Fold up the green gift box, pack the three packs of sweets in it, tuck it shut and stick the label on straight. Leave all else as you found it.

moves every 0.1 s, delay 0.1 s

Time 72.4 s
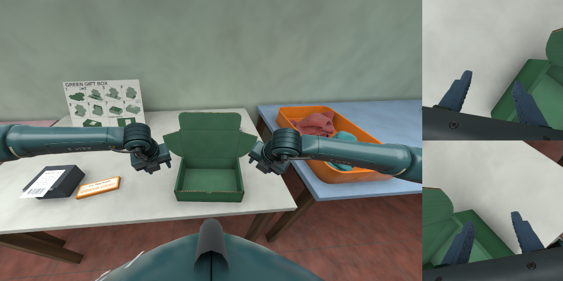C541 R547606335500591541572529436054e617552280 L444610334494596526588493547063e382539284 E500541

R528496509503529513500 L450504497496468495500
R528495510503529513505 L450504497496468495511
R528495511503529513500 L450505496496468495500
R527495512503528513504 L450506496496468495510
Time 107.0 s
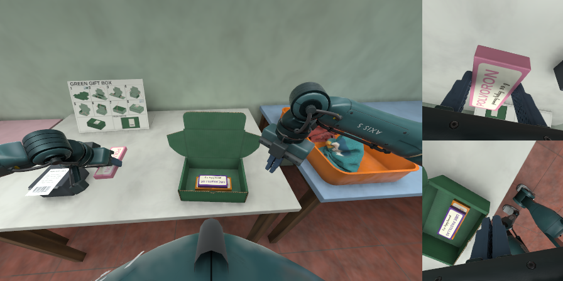C541 R544585315495600498576503436003e613548285 L415601331499588548400498502055e365541249 E500541

R508486510502467498500 L559503496500532499500e505499525
R508486510502468497500e499487503 L559503496500532499500e508501530
R507486511502468497500e499481503 L559503497499531499500e511499534
R507487510501469498500e499483501 L559503498500531499500e515499539
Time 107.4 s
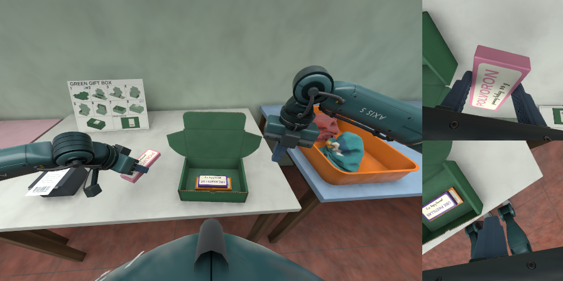C541 R548578320499600499598501480000e613541286 L441602329523588542413500548055e369540262 E500541

R505492506501481499500e500490501 L558503499500532499500e518499540
L558503500500532499500e522499542
R500500500500499500500 L558503501501531499500e528500544
L557503503501531499500e532501543
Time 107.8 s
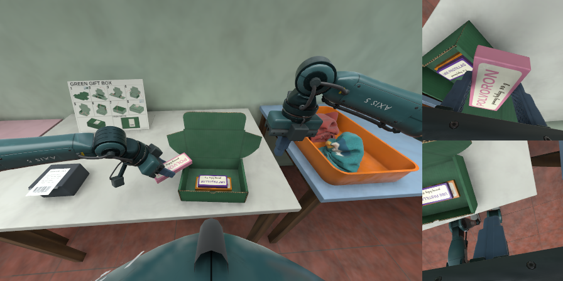C541 R549576321500600500600500497000e613539286 L467604329541587526445500584055e379539281 E500541

L557503504501532499500e537502542
L556504505501532499500
L552508506501530499500
L545511506501526499500
